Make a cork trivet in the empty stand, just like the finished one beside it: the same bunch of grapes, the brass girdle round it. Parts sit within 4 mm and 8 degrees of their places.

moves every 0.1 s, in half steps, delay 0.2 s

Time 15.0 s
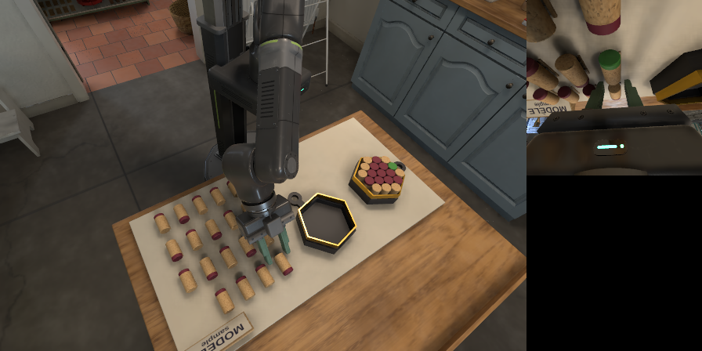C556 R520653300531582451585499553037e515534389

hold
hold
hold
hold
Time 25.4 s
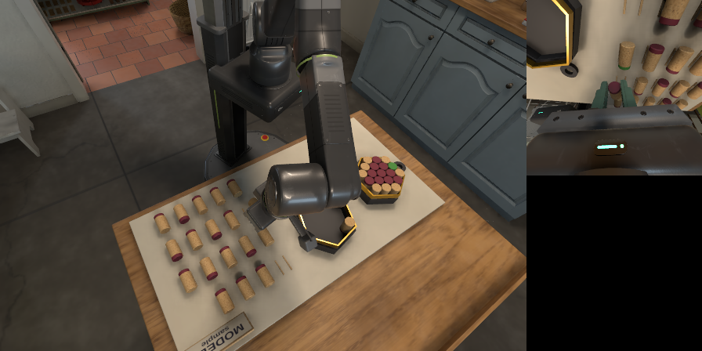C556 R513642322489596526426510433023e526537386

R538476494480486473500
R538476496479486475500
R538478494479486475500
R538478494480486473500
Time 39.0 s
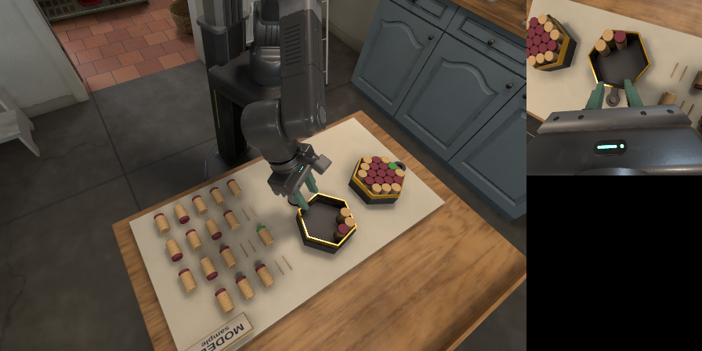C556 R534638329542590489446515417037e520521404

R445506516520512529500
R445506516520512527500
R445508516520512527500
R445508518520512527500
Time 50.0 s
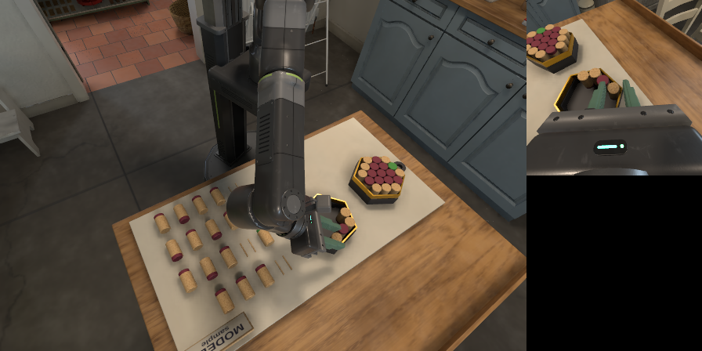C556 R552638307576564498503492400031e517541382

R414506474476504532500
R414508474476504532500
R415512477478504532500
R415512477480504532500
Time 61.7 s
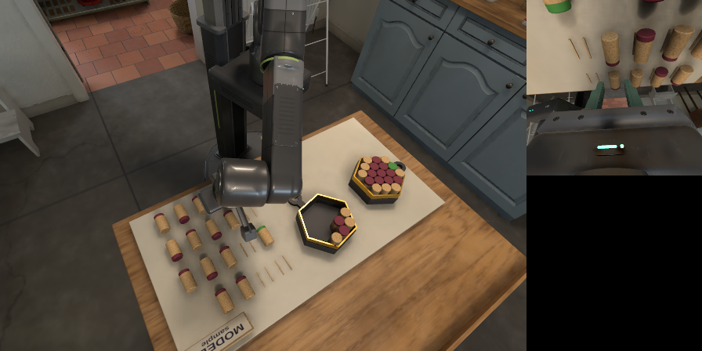C556 R485645332476589539415500447037e516539384

R500502502502500500500
R500520502513500507500
R502536502524500514500
R502538502518500510500
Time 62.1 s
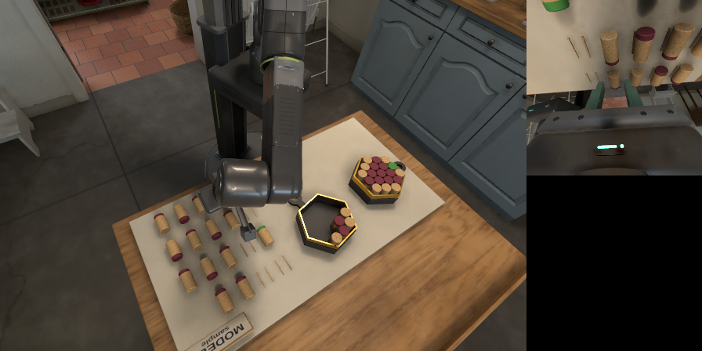C556 R485646333474587542415500447037e516542381

R502526502
R499510504
hold
hold
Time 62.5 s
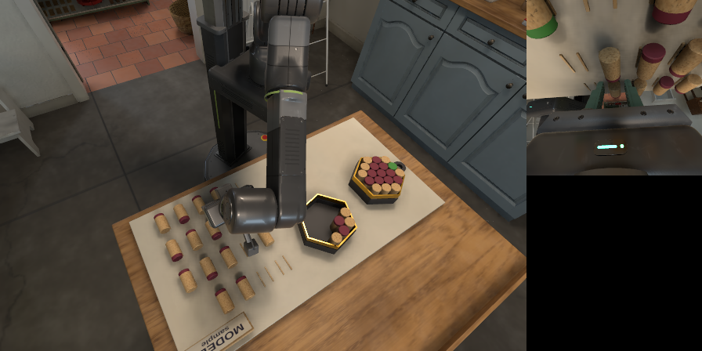C556 R485653333470582549415501448037e517549376

R500498502500498500464
hold
hold
hold
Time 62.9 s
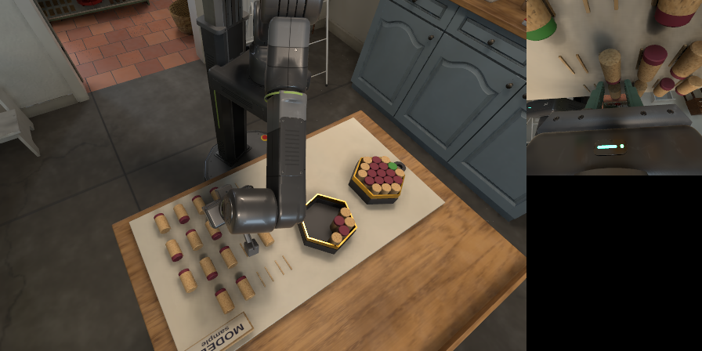C556 R485653333470582549415501447036e518549376

hold
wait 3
R500474502490494490500
R503450503482488480500
R526448504479486475500
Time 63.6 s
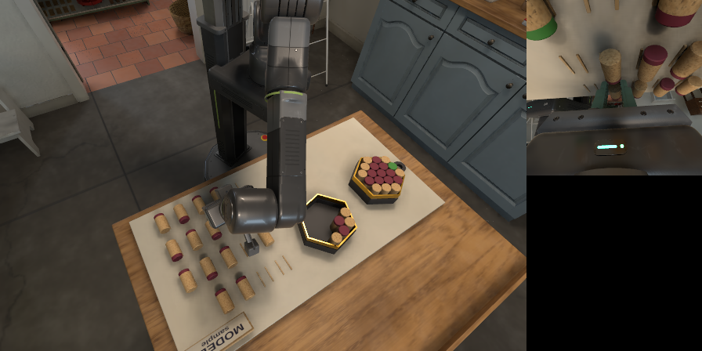C556 R485652333470582548416501446023e517546378

R549464501480486473500
R558474499480486473500
R555476500480486473500
R557476501480486473500
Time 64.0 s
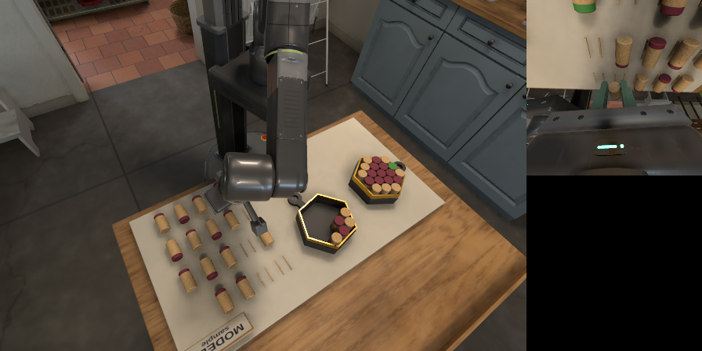C556 R492643332483593532423507437023e518533389

R559474501481486473500
R560476499481486473500
R560476499480486473500
R559478501479486475500
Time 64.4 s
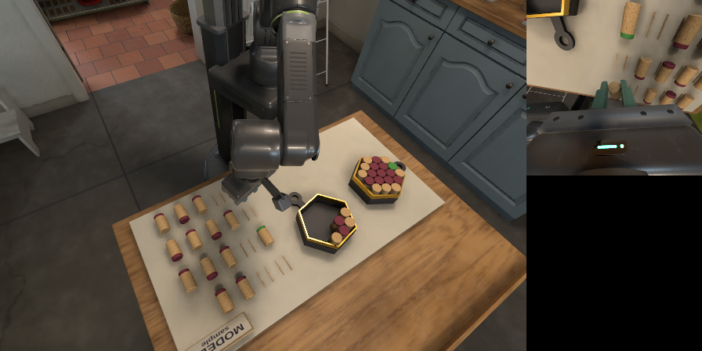C556 R505638332500599517432512427023e519525398

R561478502479486475500
R562478500480486473500
R560478499480486473500
R559480501480486473500
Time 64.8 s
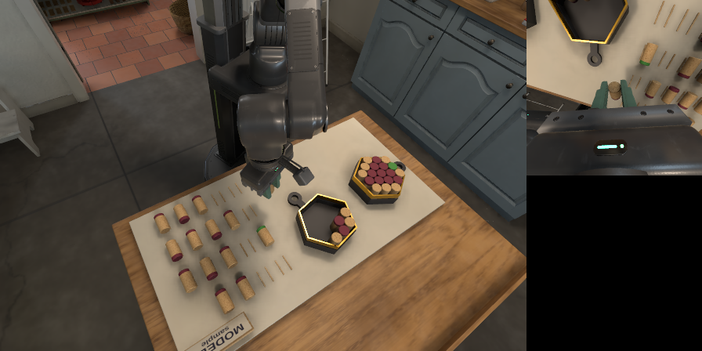C556 R518633332518598502443512419023e520520406

R559480501480486473500
R560480499480486473500
R560482499481486473500
R557484501481486473500
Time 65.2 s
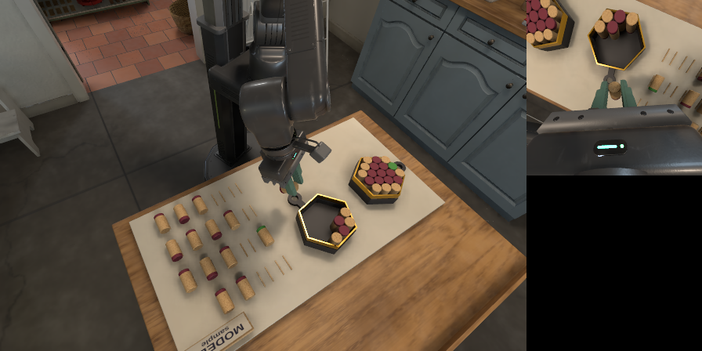C556 R532629331538592490455509411023e520517410

R555486502480486473500
R545490502480486473500
R533494501481486475500
R518496500489492485500
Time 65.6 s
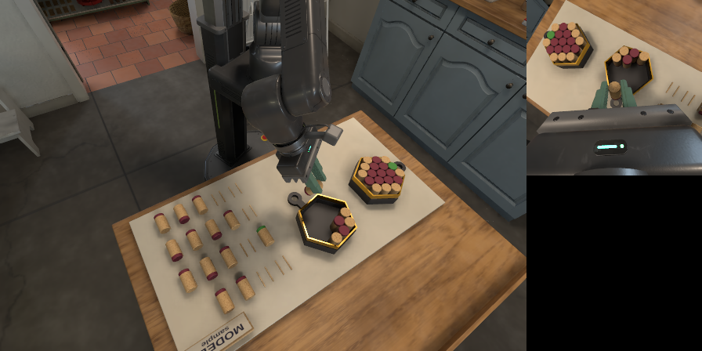C556 R544626331557580482466504406023e519516411

hold
hold
hold
R517504496495500485500
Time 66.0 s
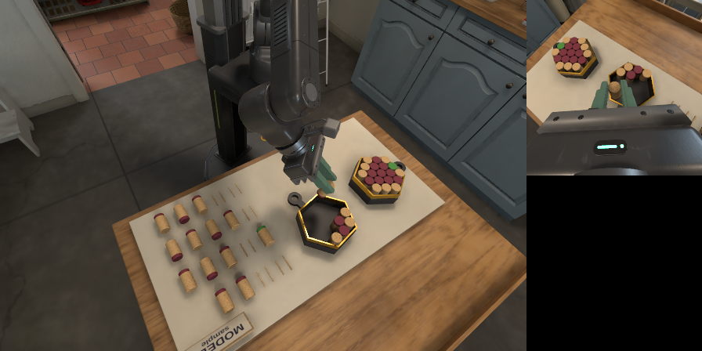C556 R547626331565573480471500404023e518517410

R535512490491500467500
R533522489488500462500
R524526493490500465500
R513532499493500476500
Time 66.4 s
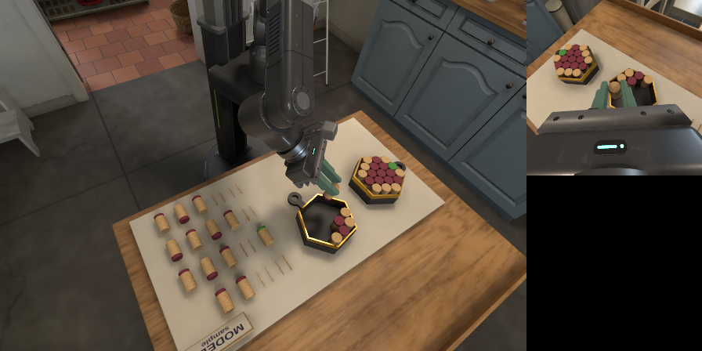C556 R552628329575562477471501404023e515521403

R506540501
R502544502
R502540502
R504524501
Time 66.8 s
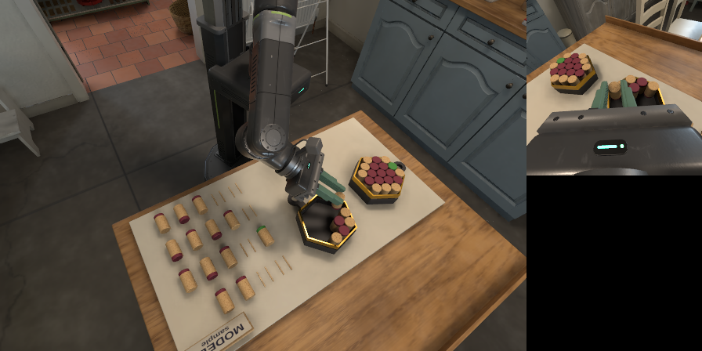C556 R555637328583550475471500404023e513529394

R510508500
R513502499
R513500499
hold
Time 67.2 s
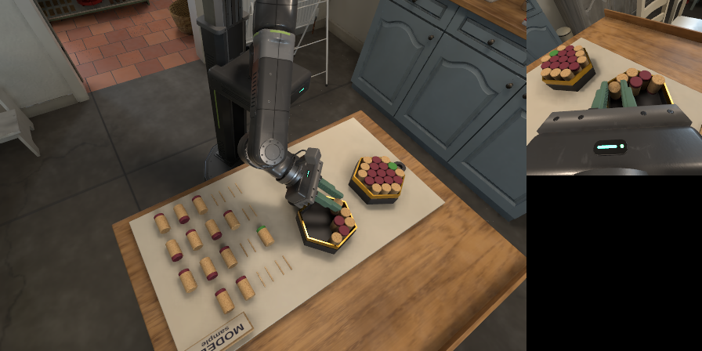C556 R556641328583550475471501404023e514531392

R502500502
hold
R499500504500500500510
R501498504500500500508
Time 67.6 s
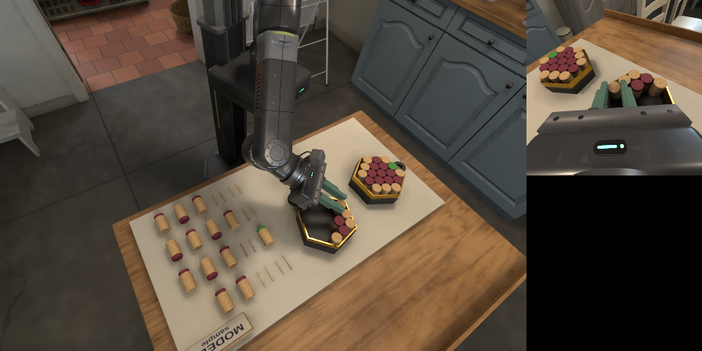C556 R557641327583550475471501404023e514531392

hold
hold
hold
hold
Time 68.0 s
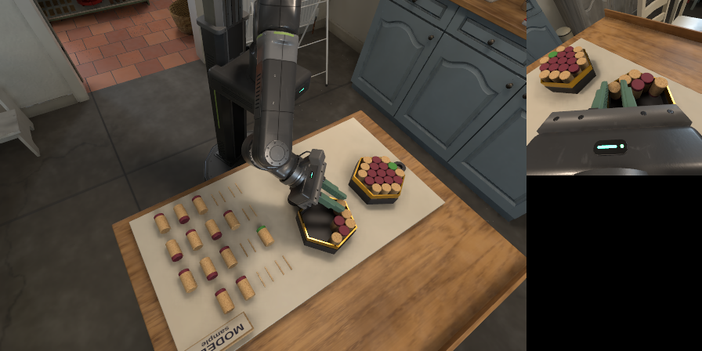C556 R557641328583550475471501404031e514531392

hold
hold
R500482502491498514500
R491468502481496529506
R454474504480494532500
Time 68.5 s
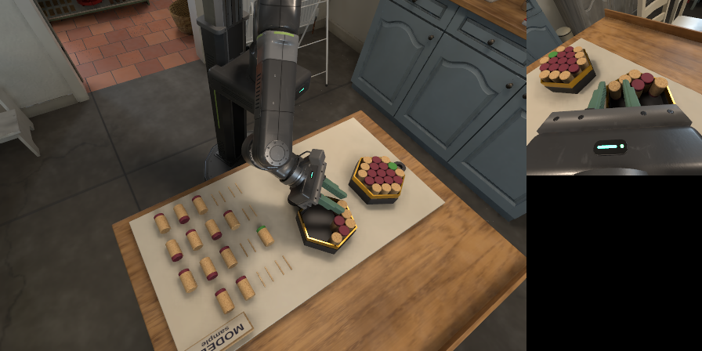C556 R557639328579555474472494404031e515529394

R410492500482494533500
R388502497482494533500
R387506499482492535500
R389508499484492535500
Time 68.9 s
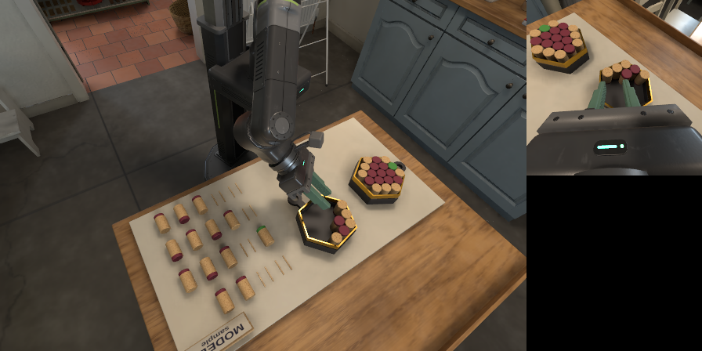C556 R538637327565569468481475405037e513523402

R389510499486492536500
R390512497488490536500
R390514497488488536500
R388516497488488536500
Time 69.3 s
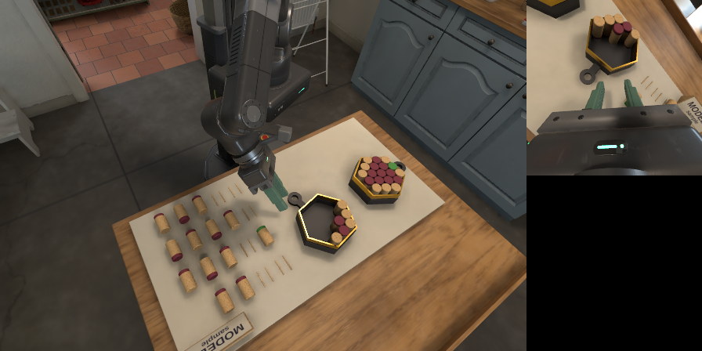C556 R517639327550579465494463407037e507521405

R391518500490488537500
R410520500492488537500
R434518499492484537500
R465512500485458538500
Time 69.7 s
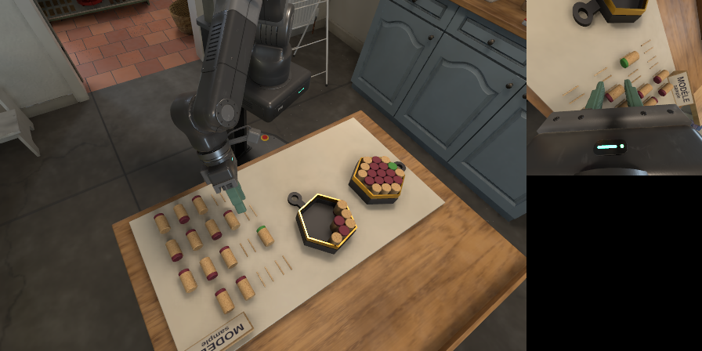C556 R492644326529588462517456412037e502522404

R489504502479428538500
R500500502477416540500
R502498502477414540500
R502498502477412538500
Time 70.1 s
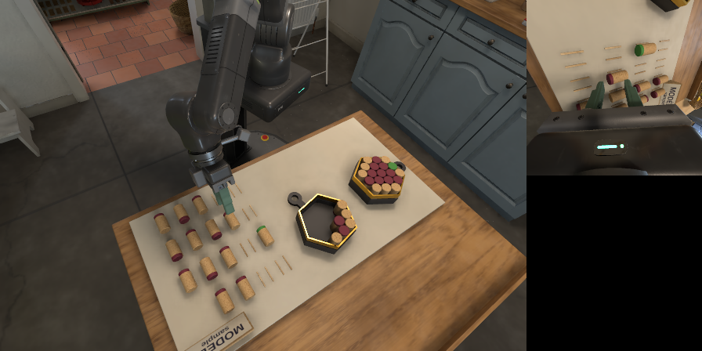C556 R489645326524589461563455436037e502522404

R502500500477412538500
R502500500477414538500
R502498502477414538500
R500498502477412538500
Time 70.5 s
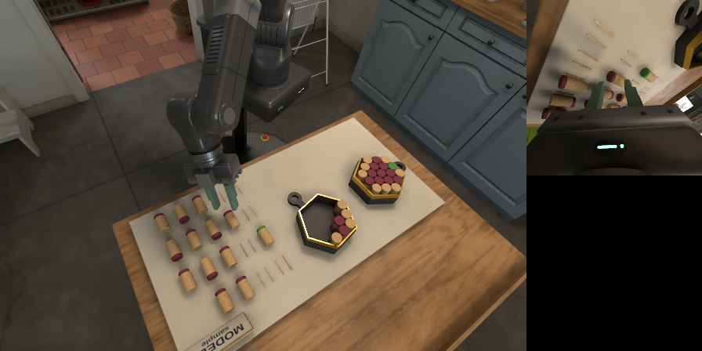C556 R489645325524589461596473498037e502522404

R500500502477418536500
R502500502484450523500
R502498502
R502498502500498500500
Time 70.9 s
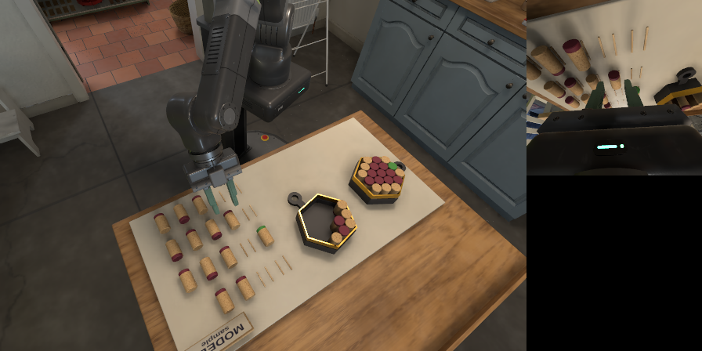C556 R489645326524589461586500552037e502522404

hold
R500498502500500500500
R500502500498500500500
R502520500488500491500
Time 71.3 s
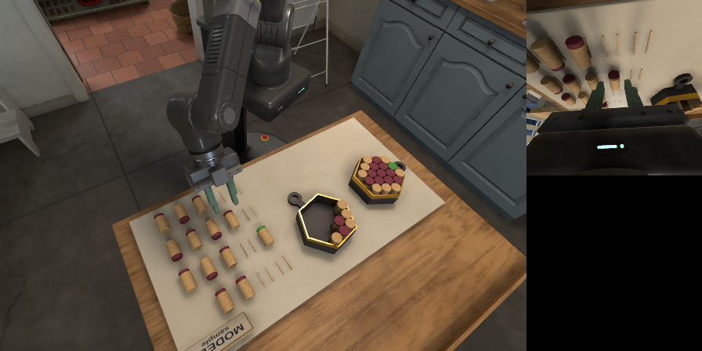C556 R489645326524589461585500553037e502522404

R502536500477500484500
R498534502482500490500
R500524502
R504510501
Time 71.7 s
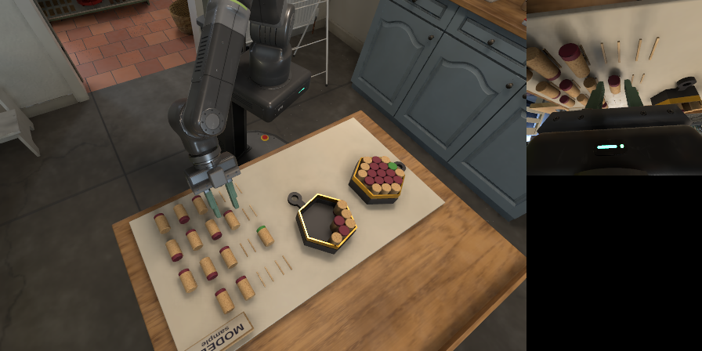C556 R489652325530582451585500553037e497525401

R502502502
hold
R500500502500500500464
hold
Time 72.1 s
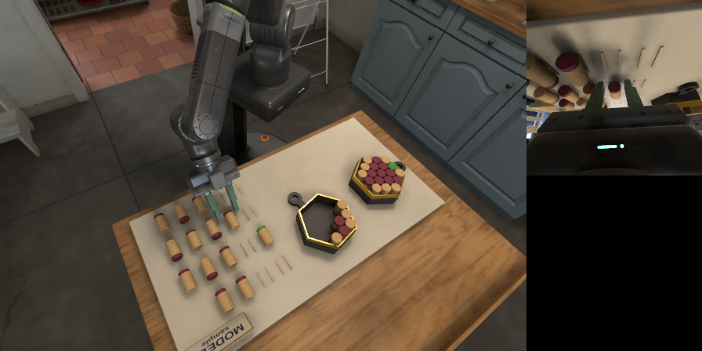C556 R490653325530582451585500553037e497526400

hold
hold
hold
hold
hold
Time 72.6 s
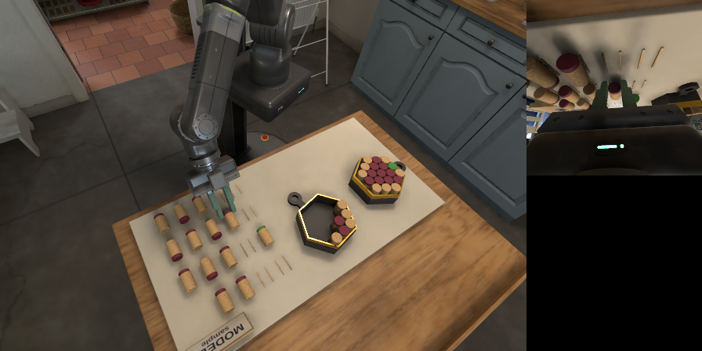C556 R489653325530582451585500553023e497526400

hold
R502474502509506488500
R508448500516514475500
R543442493521516472500
R581446486521514472500
R600450484523514472500
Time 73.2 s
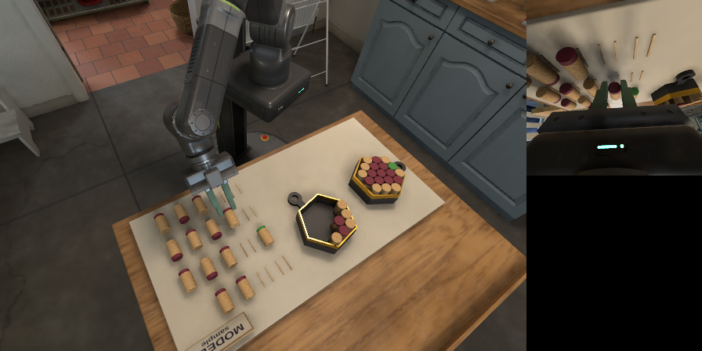C556 R491646325537582456587486546023e498523403

R602452482523514472500
R602456482525514473500
R600458484525514473500
R600460484526514475500
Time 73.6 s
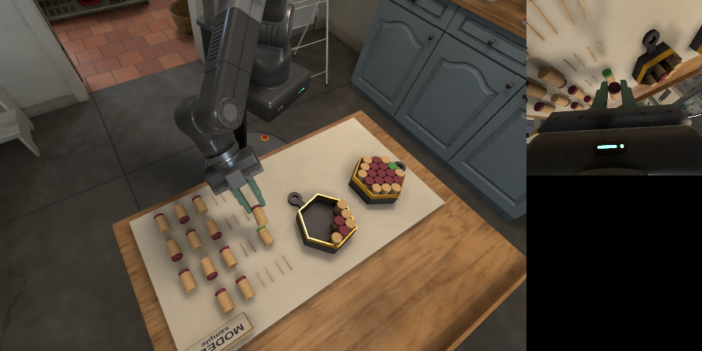C556 R515634321551580467586458530023e507521404

R596464483526514475500
R581474488528514478500
R559484493530518478500
R531490497542538477500
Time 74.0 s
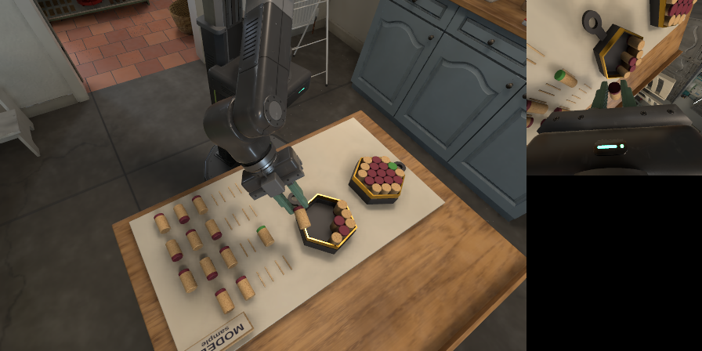C556 R534627317560576475580441513023e514522402

R510494500554558478500
R500498502560568481500
R500500502562570481500
R500498502562568481500
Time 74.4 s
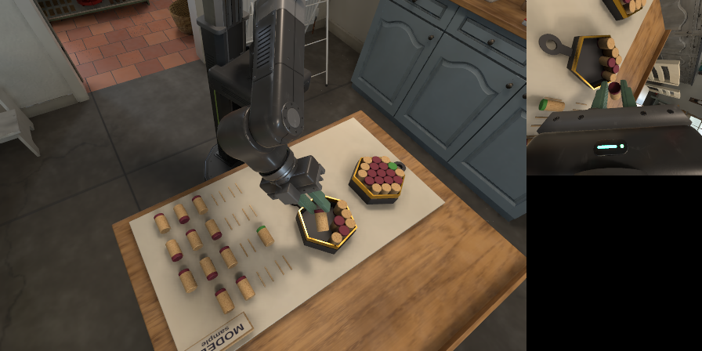C556 R540626316565573480565432465023e514524400

R500498502562568481500
R499498504562570481500
R499498504562570481500
R500498502562570481500
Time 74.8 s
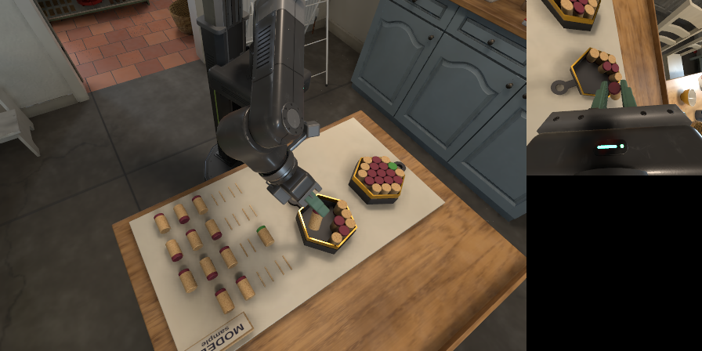C556 R540626316565573481517461409023e514524400

R500500502557566482500
R502500502536540488500
R502498502511514496500
hold
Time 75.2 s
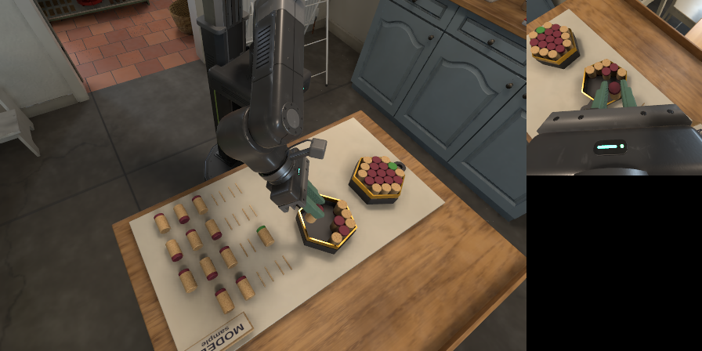C556 R540626316565573480474498404023e514524400

R499498504500500500500
R500498502
R500498502
R504500501498500498500
